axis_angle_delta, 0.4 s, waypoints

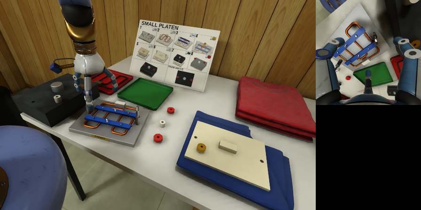R 448 105 101, 1 0 -100, 85 53 1, 125, tips 0 -69 147, 62 36 147, -62 35 147. Camera 109 -271 416, 74 30 -60, 42 -90 7

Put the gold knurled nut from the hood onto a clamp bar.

position: 2.2 5.6 0.4; rotation: -0.01 0.00 1.00 47.0; gripper: 9.8; thumb: 0.0 0.8 0.0; index: -1.5 -0.9 0.0; middle: 1.7 -0.9 0.0
